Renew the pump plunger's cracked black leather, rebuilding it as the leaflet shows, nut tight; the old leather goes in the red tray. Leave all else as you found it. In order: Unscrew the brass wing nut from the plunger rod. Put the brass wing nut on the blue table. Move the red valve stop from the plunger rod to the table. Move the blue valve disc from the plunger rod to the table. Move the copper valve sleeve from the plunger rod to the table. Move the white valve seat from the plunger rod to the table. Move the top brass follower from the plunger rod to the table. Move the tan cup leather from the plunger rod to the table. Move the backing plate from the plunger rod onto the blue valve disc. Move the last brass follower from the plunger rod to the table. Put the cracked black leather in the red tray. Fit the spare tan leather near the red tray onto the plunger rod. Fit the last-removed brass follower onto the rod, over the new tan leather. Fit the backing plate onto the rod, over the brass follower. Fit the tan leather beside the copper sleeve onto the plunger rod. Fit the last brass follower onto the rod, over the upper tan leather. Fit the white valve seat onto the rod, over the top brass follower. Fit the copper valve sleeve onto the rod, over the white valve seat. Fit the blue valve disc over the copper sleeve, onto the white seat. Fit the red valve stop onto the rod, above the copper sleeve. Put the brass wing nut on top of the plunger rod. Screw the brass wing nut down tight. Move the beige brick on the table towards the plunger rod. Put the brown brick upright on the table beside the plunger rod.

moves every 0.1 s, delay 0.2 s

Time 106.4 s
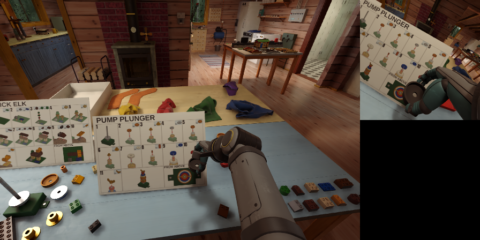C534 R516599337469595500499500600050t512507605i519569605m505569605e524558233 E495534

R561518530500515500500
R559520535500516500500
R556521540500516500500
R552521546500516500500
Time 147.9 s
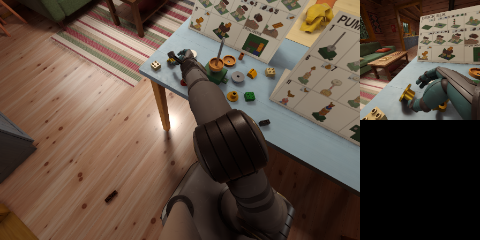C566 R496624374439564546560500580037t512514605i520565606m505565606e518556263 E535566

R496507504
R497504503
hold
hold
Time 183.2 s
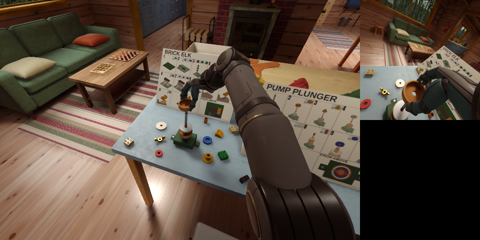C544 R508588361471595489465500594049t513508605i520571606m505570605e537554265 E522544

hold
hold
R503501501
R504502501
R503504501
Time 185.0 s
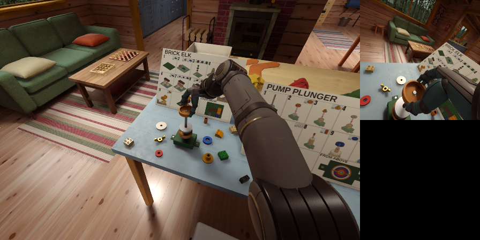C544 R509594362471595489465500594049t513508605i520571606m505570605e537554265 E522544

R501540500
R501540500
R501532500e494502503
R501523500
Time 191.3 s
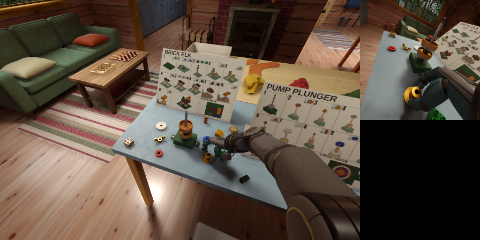C544 R531635339473595486455500589031t513517605i520561605m505561605e545551258 E522544

Rt500504500i500495500m500495500
Rt500504500i500495500m500495500
Rt500499500i500495500m500499500
Rt500502499i500499499m500498499
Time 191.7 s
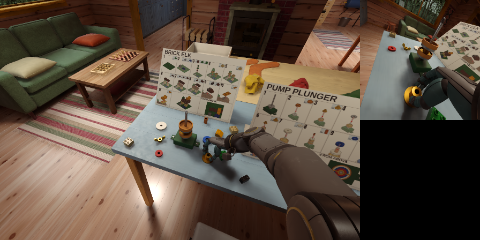C544 R531635339473595486455500589020t513522605i520555605m505555605e545551258 E522544

Rt500507498i499498499m500497498
Rt501512497i499497499m500496498
Rt500509498i499497499m500497499
R501498500
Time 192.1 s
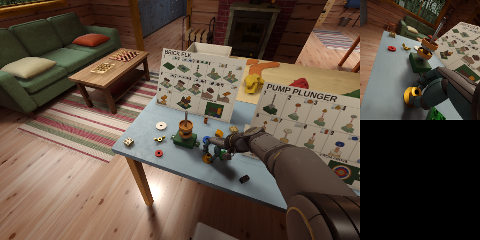C544 R531635339473595486455500589018t513522604i520553605m505553605e545551258 E522544

R501490500m500496499
R500479501
R498461503500501501500
R496447506500502501500
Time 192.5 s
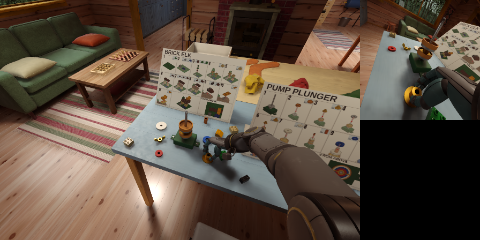C544 R531634339473595486455500589018t513523604i520553605m506554605e546550257 E522544

R492438510500503500500t501509498i500496499m499495498
R487436514500504500500t501510498
R481438520500504500500i499495499m500494498
R477440524500504500500m500494498
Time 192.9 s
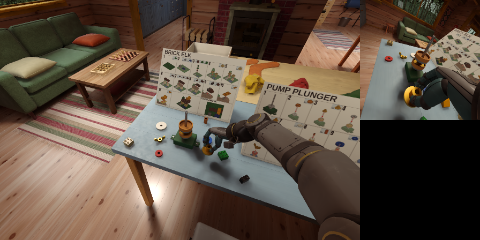C544 R529619340472595486456500590017t513523604i520553605m506554605e552549251 E522544

R474443527500503500500
R472445528500503501500t502511497
R471446529500503501500
R471450529500504501500
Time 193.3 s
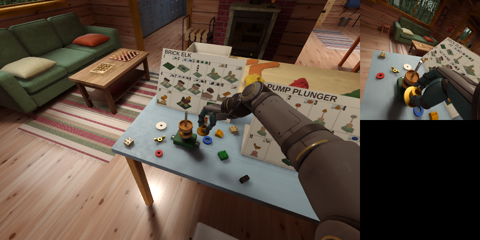C544 R521597349472595488460500592017t513523605i520553605m505553605e547550255 E522544

R472470528
R476492524500503500500e476512524
R484509516e484508513
R492514508e491503504
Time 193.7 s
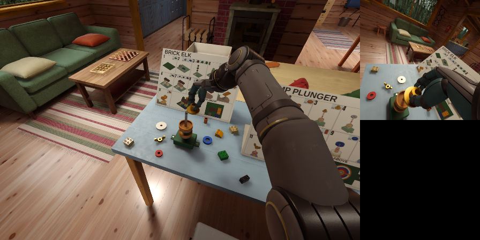C544 R512583357471595488463500593017t513524604i520553605m505553605e540552262 E522544

R498511503e497500499
R501506501e500500498
Re500500498
hold
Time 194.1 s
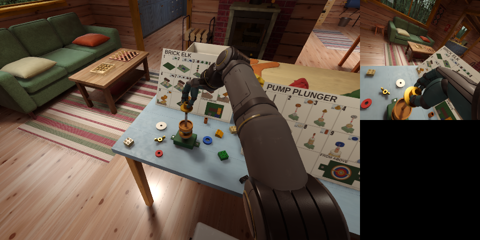C544 R508587361471595489465501594017t513524604i520553605m505553605e535555265 E522544

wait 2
Rt500510497
hold
R502499500
hold
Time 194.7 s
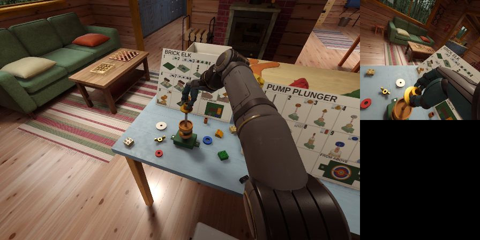C544 R508587361471595489465500594017t513524604i520553605m505553605e536554265 E522544

hold
hold
R501501501
R500502501
R500503501
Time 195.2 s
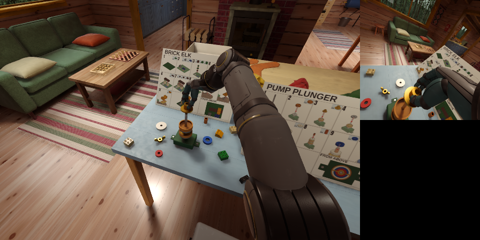C544 R508587361471595489465500594017t513524604i520553605m505553605e536555265 E522544

R501504500
R501505499
R501505499
R501506500
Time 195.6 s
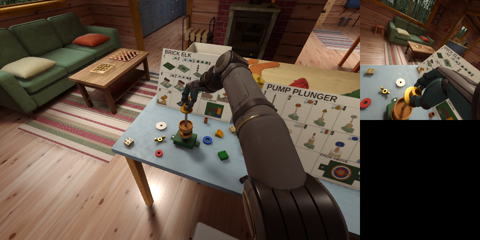C544 R508589362471595489465500594017t513524604i520553605m505553605e536555265 E522544

R501506500
hold
hold
R501500500
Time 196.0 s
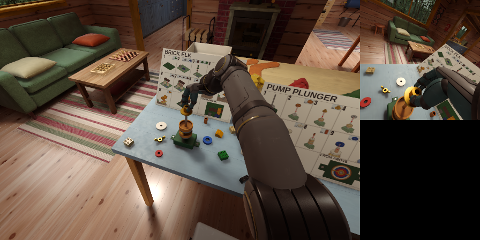C544 R508591362471595489465500594017t513524604i520553605m505553605e536554265 E522544

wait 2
R501505500
R501512500
R501523500
R501532500
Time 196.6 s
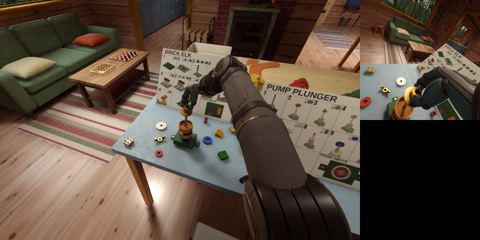C544 R508592362471595489465500594017t513524604i520553605m505553605e536554265 E522544

R501537500
R502537500
R501530500
R501522500
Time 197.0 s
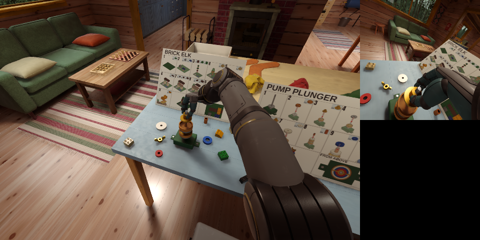C544 R508601362471595489465500594017t513523604i520553605m505553605e536554265 E522544

hold
R502505500
hold
hold
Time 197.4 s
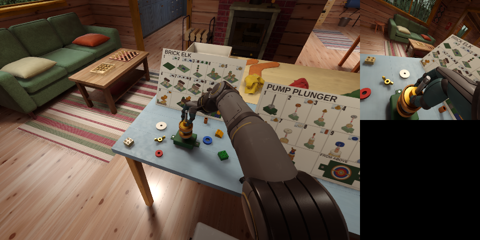C544 R508610362471595489465500594017t513523604i519553605m505553605e535555266 E522544

hold
R501500500t500505499i500498499m500497499
Rt500501500i500499500m500499500
Rt500499500i500501500m500501500
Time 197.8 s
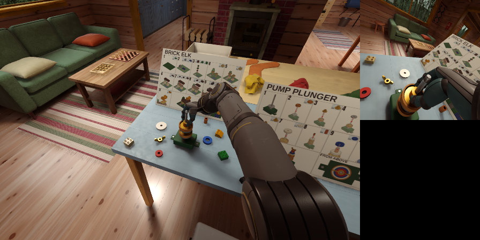C544 R508610362471595489465500594017t513523604i520553605m505553605e535555266 E522544

Rt500499500i500502500m500502500
Rt500498500i500503500m500503500
Rt500497500i500503500m500503500
Rt500493500i500508500m500508500
Rt500494500
Rt500497500i500506500
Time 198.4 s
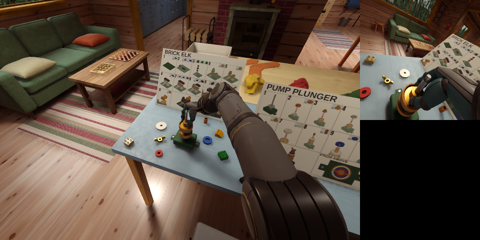C544 R508610362471595489465500594024t513520605i520556605m505557606e535555266 E522544

hold
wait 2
R501494500t500495500i500505500m500505500
R501484500501500500500t500490500i500510500m500510500
R500468501501500498500t500486500i500513500m500513500e498499496
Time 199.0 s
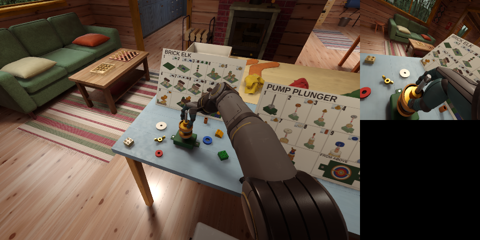C544 R508610362471595489465500594035t513516605i520563605m505563606e535555266 E522544

R498452501502500496500e497500497
R492441505502500494500t500494500e492503503
R485438511503499494500e487509514
R475453519503499493500
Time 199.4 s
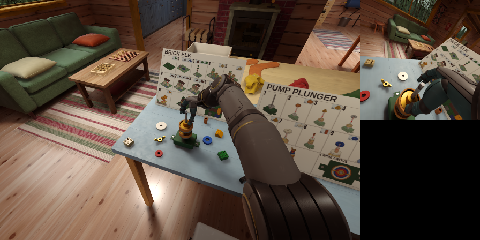C544 R508602362473596490465500594058t512504605i520575606m505575606e535554265 E522544

R464479528503499493500
R457508532503499493500
R456530533503499494500
R460544530503499494500
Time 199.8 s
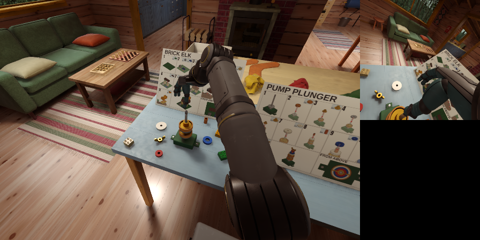C544 R501585367481598493464500593062t512502605i520577605m505577606e530559271 E522544

R464552527503499494500
R470557523503499493500
R475561519503499493500
R482562514503499494500
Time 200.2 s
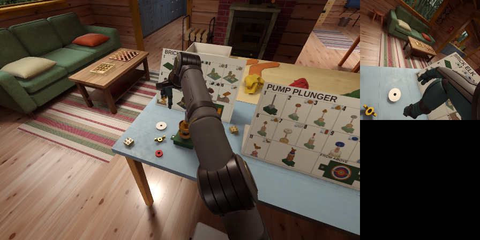C544 R487598377489599495463500593062t512502605i520577605m505577606e522570282 E522544

R487561509503500494500
R493552505503500495500e483515499
R497539502
R500524501
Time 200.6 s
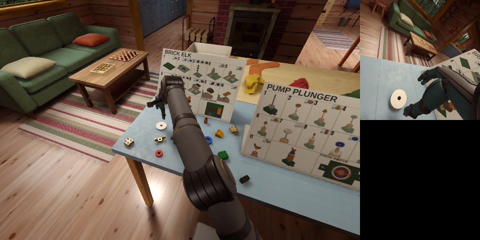C544 R480618383496600498462500593062t512502605i520577605m505577606e517578285 E522544

R501512500
hold
hold
hold
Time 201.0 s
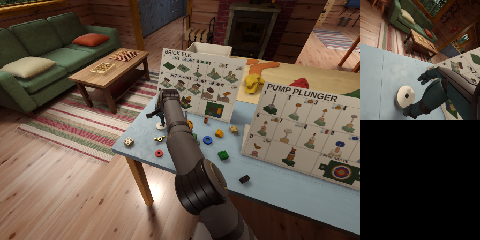C544 R479628384499600500462499593062t512502605i520577605m505577606e513580285 E522544

hold
R500510500
R500519500500499499500
R500524500
R500520500
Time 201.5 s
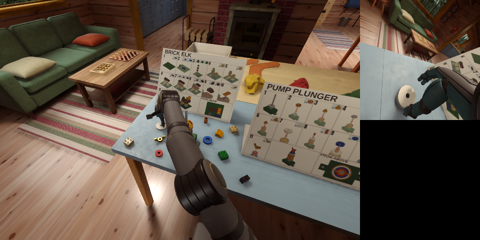C544 R479629383499600500462499593062t512502605i520577605m505577606e513580285 E522544

R501514500500500500500
R501508500
hold
hold
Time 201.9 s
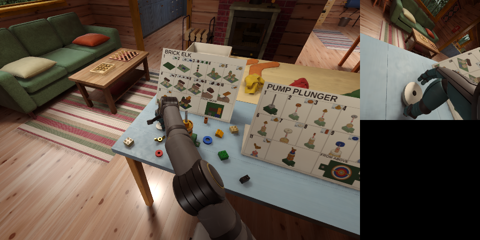C544 R479636384500600500462500592062t512502605i520577605m505577606e512582285 E522544

hold
Rt500504500i500496500m500495500
hold
Rt500504500i500496500
Rt500504500i500496500m500495500
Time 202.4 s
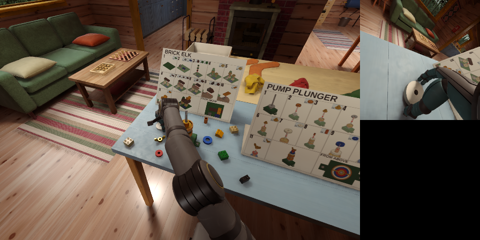C544 R479637384500600500462500592061t512502605i520576605m505576606e512582285 E522544

Rt500504500i500496500m500495500
Rt500504500i500495500m500495500
Rt500504500i500495500m500494500
Rt500499500i500495500m500499500
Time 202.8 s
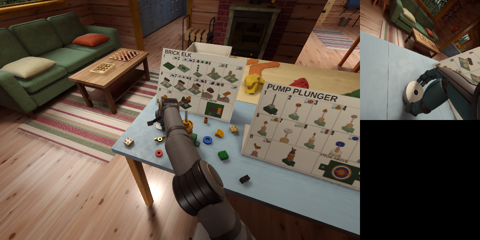C544 R479637384500600500462500592049t513508605i520570605m505569606e512582285 E522544

Ri500495500
Ri500495500
Rt500503500i500499500m500498499
Rt501508500i500499500m500496499
Rt501513499i500497499m500494498
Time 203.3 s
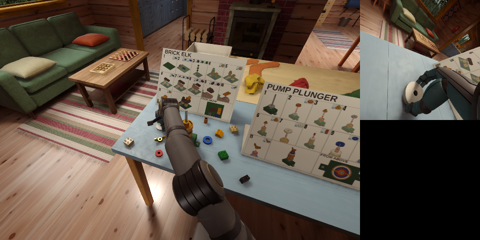C544 R479637384500600500462500592047t512506605i520564606m505567606e512582285 E522544

hold
R501494500t500512499i499494499m500493499
R501484500i499493499
R503468498
R506452496500501500500
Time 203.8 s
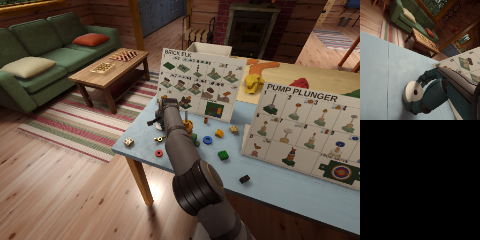C544 R479637384500600500462500592043t513509605i520565605m505566605e512582285 E522544

R511440491
R517436487
R524437481500501500500e511471481
R530440477e512469477
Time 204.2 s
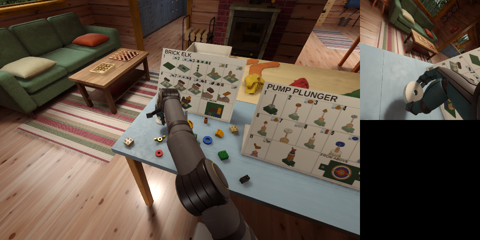C544 R481622382500600500462500593043t513509605i520565605m505565605e515576282 E522544

R534443474
R537445472500501500500
R538447471
R538448471499501500500
